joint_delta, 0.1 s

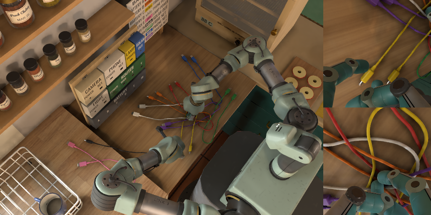R joints 82 40 -99 122 -139 95 46, 432 -152 18, 14 2 -99, -97 -18 -14, 14, tips 0 28 102, 8 5 146, -7 4 146. L joints 102 28 -122 133 -132 49 27, 370 23 59, 11 -42 -90, 23 -87 43, 31, tips 0 -28 103, 18 -11 146, -19 -10 146. Torso joints 385. Base. Camera 148 435 1333, 27 -36 -89, -77 -64 2

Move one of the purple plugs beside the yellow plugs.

R498499499499497499502501t500500499i501500500m499500501 L500500500500500500500501t500500499i501500500m499500500 B500500500
